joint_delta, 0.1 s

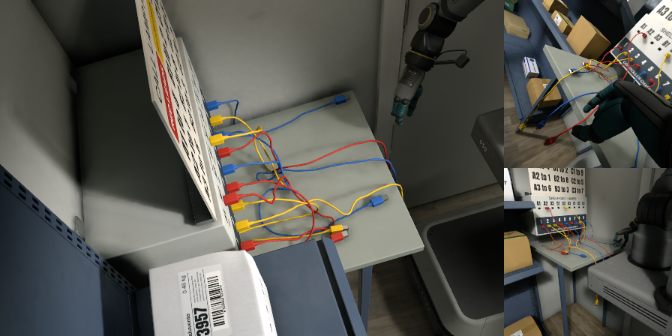R joints 102 31 41 129 39 45 -126, 298 -173 898, 9 19 -98, 83 52 18, 15, tips 12 20 105, 13 59 105, 5 37 62. Torso joints 578. Base. Camera 645 484 1883, 2 -55 -84, -96 23 -17

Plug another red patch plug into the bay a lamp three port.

R482555451488552460612501t500500500i500499500m500500500 B500500500
